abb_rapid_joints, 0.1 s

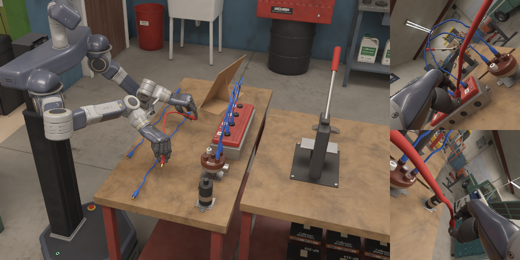R joints 45 101 -97 107 44 -80 78, 557 -227 182, 20 -29 -94, 95 -16 26, 3, tips 16 35 124, 17 61 125, 7 45 62, -11 43 56, -22 42 51. L joints 23 43 -60 109 -13 -85 39, 575 111 180, 50 19 -84, -86 3 -51, 4, tips 15 -33 124, 16 -59 125, 7 -45 63, -10 -42 56, -22 -42 51. Torso joints 585. Base. Camera 1040 -1425 1137, -24 81 -54, 96 29 1
T_ROB_R: MoveAbsJ [44.7,101.4,-97.1,107.3,44.2,-80.1,77.6], vmax, fine, tool0;
T_ROB_R: g_MoveTo 3.4;
T_ROB_R: Set_thumb [15.7,34.5,124.0];
T_ROB_R: Set_index [16.7,60.9,125.2];
T_ROB_R: Set_middle [6.6,44.8,62.2];
T_ROB_R: Set_ring [-10.6,43.4,56.2];
T_ROB_R: Set_little [-22.0,41.9,50.7];
T_ROB_L: MoveAbsJ [22.9,43.4,-60.0,109.0,-13.4,-84.6,38.8], vmax, fine, tool0;
T_ROB_L: g_MoveTo 4.3;
T_ROB_L: Set_thumb [15.2,-32.7,124.0];
T_ROB_L: Set_index [15.7,-59.0,125.4];
T_ROB_L: Set_middle [6.9,-45.0,63.1];
T_ROB_L: Set_ring [-9.7,-42.3,56.0];
T_ROB_L: Set_little [-21.9,-41.8,50.6];
Set_torso [585.1];
Set_base [0.0,0.0,0.0];

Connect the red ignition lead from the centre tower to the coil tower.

T_ROB_R: MoveAbsJ [46.8,100.0,-93.6,105.3,45.0,-77.7,79.1], vmax, fine, tool0;
T_ROB_R: g_MoveTo 0.0;
T_ROB_R: Set_thumb [18.0,48.7,119.0];
T_ROB_R: Set_index [18.4,46.3,120.2];
T_ROB_R: Set_middle [6.6,44.9,62.1];
T_ROB_R: Set_ring [-10.8,43.7,56.1];
T_ROB_R: Set_little [-21.6,41.9,50.6];
T_ROB_L: MoveAbsJ [17.6,44.2,-56.3,106.7,-16.6,-86.4,47.6], vmax, fine, tool0;
T_ROB_L: g_MoveTo 0.0;
T_ROB_L: Set_thumb [16.1,-47.6,119.5];
T_ROB_L: Set_index [18.5,-43.9,119.8];
T_ROB_L: Set_middle [6.9,-45.0,63.0];
T_ROB_L: Set_ring [-10.6,-42.1,55.8];
T_ROB_L: Set_little [-21.6,-41.9,50.5];
